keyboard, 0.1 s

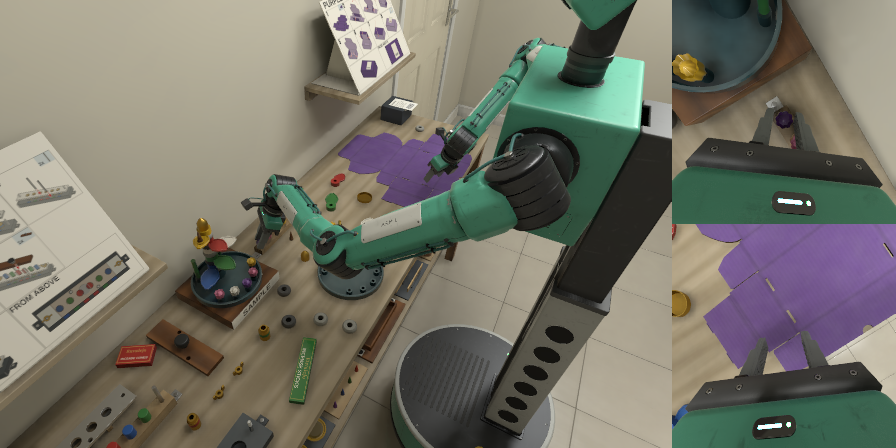R 349 894 1234, -24 91 35, 82 0 57, 50. L -241 930 938, -40 91 -13, -31 0 95, 30. Base. Camera 975, 0 67 74, 100 0 0

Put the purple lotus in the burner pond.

L> w1 x3
